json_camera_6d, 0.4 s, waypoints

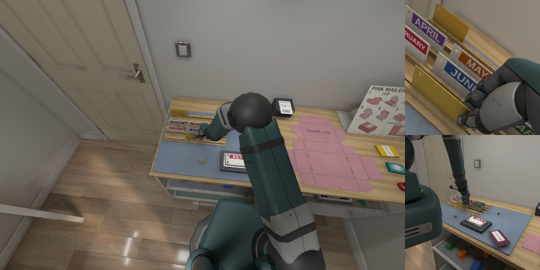R -10 8 949, -22 54 81, -4 -84 55, 0, tips 15 39 125, 21 54 126, 4 52 126. Base. Head 26 57. Camera 875, 0 -54 -84
{"arm": {"position": [-0.010, 0.008, 0.949], "rotation": [-0.974, -0.089, -0.210, -0.042, -0.835, 0.548], "gripper": 0.000, "thumb": [0.015, 0.039, 0.125], "index": [0.021, 0.054, 0.126], "middle": [0.004, 0.052, 0.126]}, "base": [0.000, 0.000, 0.000], "head": [0.456, 1.001]}

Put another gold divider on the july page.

{"arm": {"position": [-0.009, -0.019, 0.905], "rotation": [-0.973, -0.088, -0.213, -0.042, -0.840, 0.542], "gripper": 0.000, "thumb": [0.018, 0.058, 0.116], "index": [0.020, 0.043, 0.120], "middle": [0.004, 0.046, 0.122]}, "base": [0.000, 0.000, 0.000], "head": [0.454, 1.000]}
